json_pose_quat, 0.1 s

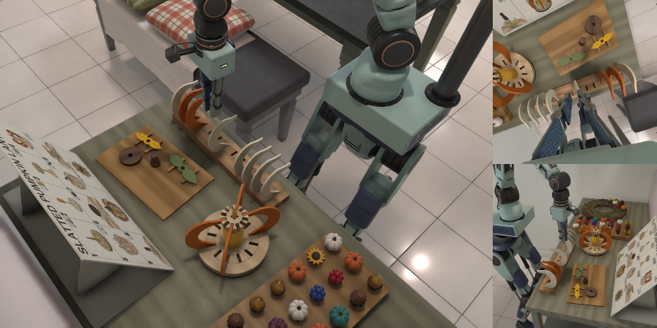R 413 -199 206, 0 1 -100, -15 -99 -1, 16. Base. Camera 888 368 939, -45 -42 -79, -73 68 6
{"arm": {"position": [0.413, -0.199, 0.206], "rotation": [0.006, -0.997, 0.073, -0.001], "gripper": 0.016}, "base": [0.000, 0.000, 0.000]}

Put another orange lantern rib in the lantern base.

{"arm": {"position": [0.400, -0.249, 0.202], "rotation": [0.002, -0.999, 0.045, 0.000]}}
